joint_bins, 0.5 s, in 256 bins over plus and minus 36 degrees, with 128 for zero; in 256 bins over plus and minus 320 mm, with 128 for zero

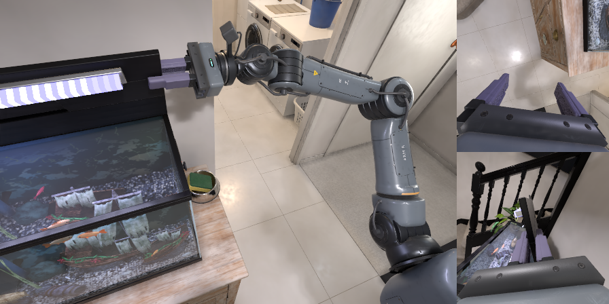R joints 2 133 7 84 5 16 -77, 611 -455 1444, 96 26 6, 19 -83 53, 16. L joints 143 4 -121 75 -71 56 -32, 517 19 1132, 8 -12 -99, -21 -97 10, 94. Torso joints 581. Base. Camera 526 -55 1670, -10 -66 -75, -99 12 3

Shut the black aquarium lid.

142 132 109 172 152 99 60 44 128 128 128 128 128 128 128 255 128 128 128 128
